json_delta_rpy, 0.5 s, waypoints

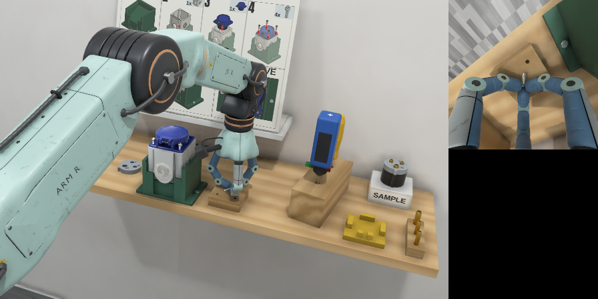R 623 -111 26, -1 1 -100, 91 42 -1, 5, tips 0 -11 133, 10 7 133, -7 4 131. Base. Camera -260 -350 591, 85 26 -46, 32 -95 6

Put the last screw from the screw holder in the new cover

{"arm": {"position": {"x": 0.2, "y": 0.0, "z": 14.4}, "grip": 0.01, "thumb": {"thumb_x": 0.0, "thumb_y": 1.7, "thumb_z": -0.9}, "index": {"index_x": -2.3, "index_y": -2.6, "index_z": -1.7}, "middle": {"middle_x": 0.2, "middle_y": 0.0, "middle_z": 0.0}}}
